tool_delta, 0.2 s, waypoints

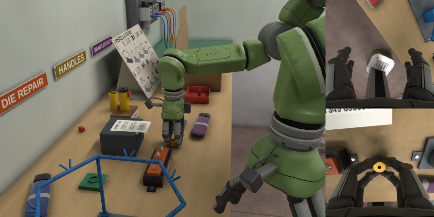R 23 504 892, 0 100 1, 21 -1 98, 1, tips 19 -9 145, 18 8 145, -18 7 144, -18 -8 145. L 141 344 344, -10 100 1, -62 -7 78, 126, tips 18 74 147, 18 -74 147, -18 -74 147, -18 74 147. Base. Camera 522, -1 40 92, 100 3 0

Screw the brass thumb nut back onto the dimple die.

R500500484500500500499t500507497i500489495m500490496r500511495 L500500500 B500500500
